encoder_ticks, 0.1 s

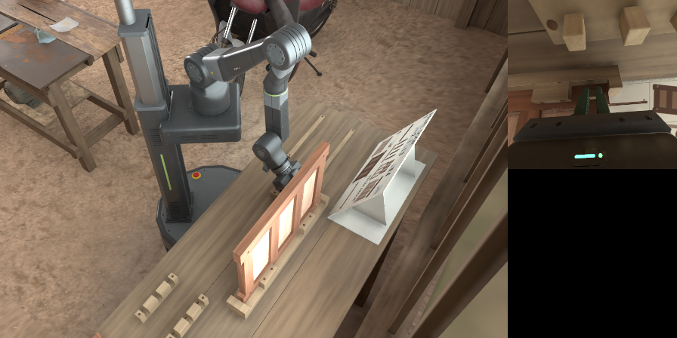R joints 46 62 113 -9 -41 1, 381 -388 839, 56 -43 -71, 61 80 0, 12. Torso joints 534. Base. Camera 192 -1266 2072, 1 63 -77, 100 -4 -1
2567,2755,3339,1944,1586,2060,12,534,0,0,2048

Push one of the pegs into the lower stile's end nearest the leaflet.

2566,2756,3338,1946,1582,2059,30,534,0,0,2048
